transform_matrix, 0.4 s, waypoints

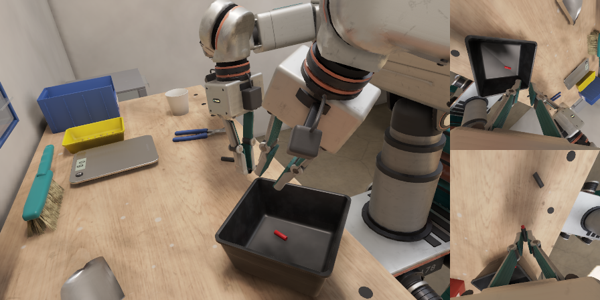R 530 36 64, 0 11 -99, -90 -43 -5, 11. L 545 198 149, 14 -47 -87, 54 -70 47, 22. Camera 708 533 404, -23 -84 -50, -94 33 -11
right matrix: 0.431 -0.902 0.002 0.530 -0.897 -0.429 0.111 0.036 -0.099 -0.050 -0.994 0.064; gripper: 0.011
left matrix: 0.833 0.536 0.141 0.545 0.532 -0.703 -0.473 0.198 -0.154 0.468 -0.870 0.149; gripper: 0.022

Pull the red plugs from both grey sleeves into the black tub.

right matrix: 0.952 -0.306 0.001 0.531 -0.291 -0.905 0.309 0.038 -0.094 -0.294 -0.951 0.099; gripper: 0.000
left matrix: 0.918 0.384 0.099 0.544 0.373 -0.750 -0.546 0.171 -0.136 0.538 -0.832 0.159
